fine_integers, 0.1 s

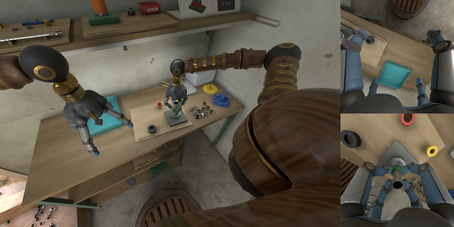R 595 -334 144, 0 0 -100, -16 -99 0, 44, tips 0 -32 179, 32 0 179, 0 32 178, -32 0 178. L 483 79 327, 2 -6 -100, -91 42 -4, 195, tips 0 110 179, 110 0 179, 0 -110 179, -110 0 179. Camera 105 -37 757, 56 -29 -77, -46 -89 0
59518,-33396,14401,-31307,2469,-61,4439,0,-3240,17868,3161,9,17860,7,3158,17838,-3193,20,17823,48310,7905,32707,16801,-26353,933,19540,0,10978,17881,10986,0,17877,-1,-10987,17877,-10986,-1,17877

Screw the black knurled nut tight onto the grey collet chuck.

59546,-33449,16991,-31307,2465,-52,7132,0,-4640,17868,4661,9,17860,7,4658,17838,-4693,20,17823,48299,7912,32708,16803,-26356,957,19540,0,10978,17881,10986,0,17877,0,-10987,17877,-10986,-1,17877
